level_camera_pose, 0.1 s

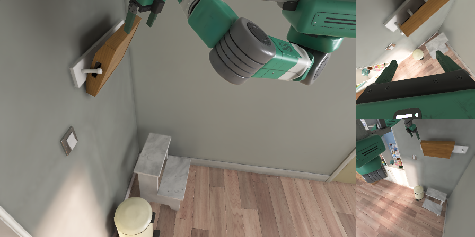R -115 236 731, -40 90 20, 54 5 84, 101. Base. Camera 1785, 4 66 75, 100 -6 0
R471559433460590520554505584101 B500500500

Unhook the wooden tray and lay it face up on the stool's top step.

R469560439458587526567510574101
